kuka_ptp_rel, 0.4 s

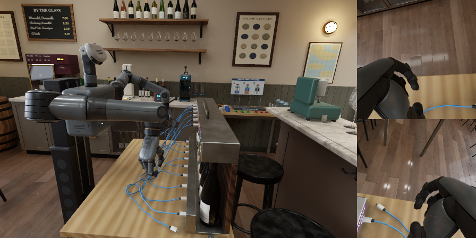R joints 73 96 -74 108 -95 93 -36, 480 -357 239, 24 24 -94, -36 -88 -32, 11, tips 17 27 108, 26 66 109, 6 43 75, -13 40 66. L joints 73 117 -97 103 -76 64 -59, 426 469 184, 36 -48 -80, 41 -69 60, 11, tips 17 -27 108, 26 -66 109, 6 -44 75, -13 -40 67. Torso joints 667. Base. Camera 601 -997 636, -7 96 -28, 100 8 2

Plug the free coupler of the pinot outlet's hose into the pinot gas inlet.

R: PTP_REL {A1 -3.98, A2 -10.63, A3 -8.55, A4 -8.68, A5 -14.26, A6 -7.30, A7 2.84}
R: GRIP(11.4)
L: PTP_REL {A1 0.04, A2 0.14, A3 0.06, A4 0.14, A5 -0.03, A6 0.07, A7 0.04}
